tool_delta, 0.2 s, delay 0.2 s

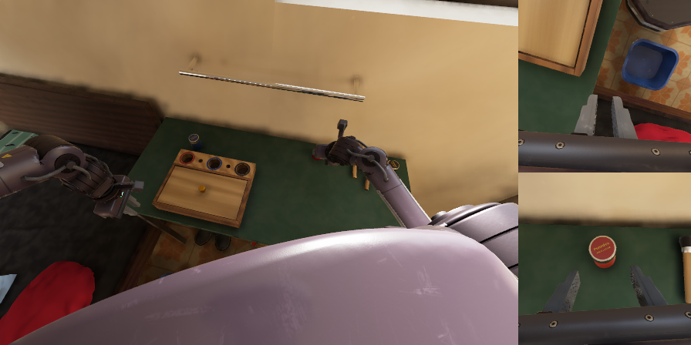R 252 625 458, 5 82 57, 100 0 -9, 65. L -397 606 226, 0 100 0, -1 0 -100, 18. Base. Camera 723, 0 86 51, 100 0 0

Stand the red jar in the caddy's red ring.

R502499511500500500500 L500500500 B500500500
